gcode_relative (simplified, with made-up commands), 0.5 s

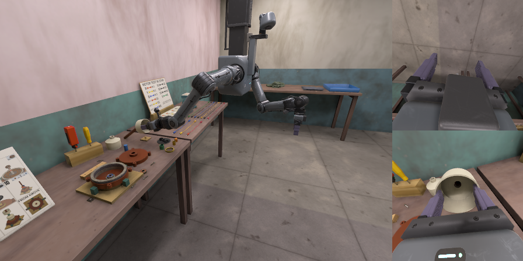R -428 -582 945, -96 -1 -27, -1 100 0, 71. L 462 -44 873, 0 0 -100, 7 -100 0, 94. Base. Camera 459 -1400 1374, -47 80 -38, 87 50 -3

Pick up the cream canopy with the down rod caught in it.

T1 G91 G1 X2.2 Y0.0 Z5.9 A0.0 B5.1 C0.0 S93.9
